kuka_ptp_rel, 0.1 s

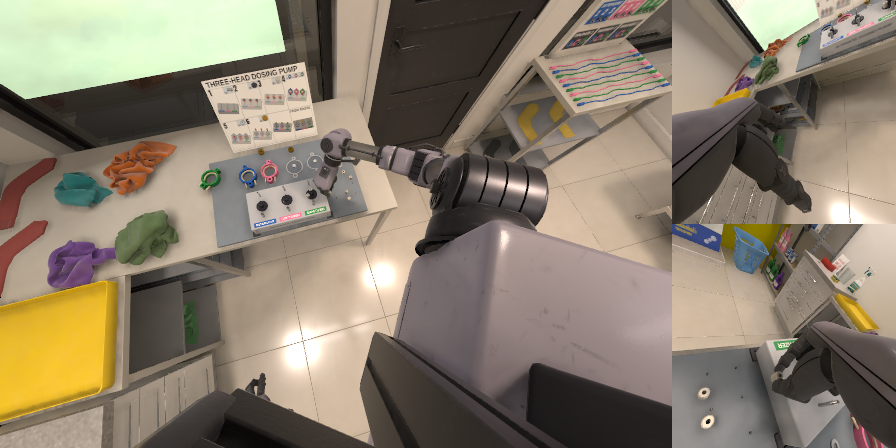R joints -4 40 83 78 -78 -90, 343 -433 895, -1 0 -100, 22 98 0, 1, tips 14 34 125, 21 57 126, 5 45 64, -12 42 57, -28 39 52. L joints -39 2 143 13 -69 -19, 250 240 1022, 0 0 -100, -94 34 0, 96, tips 15 12 123, 26 -105 124, 5 -106 125, -16 -106 122, -40 -102 103. Torso joints 647. Base. Camera 177 -49 1732, 10 -30 -95, -94 -33 0

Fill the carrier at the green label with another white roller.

R: PTP_REL {A1 0.33, A2 -0.53, A3 0.97, A4 -1.12, A5 1.72, A6 3.99}
R: GRIP(0.0)
L: PTP_REL {A1 0.04, A2 0.09, A3 -0.01, A4 0.02, A5 0.00, A6 0.08}
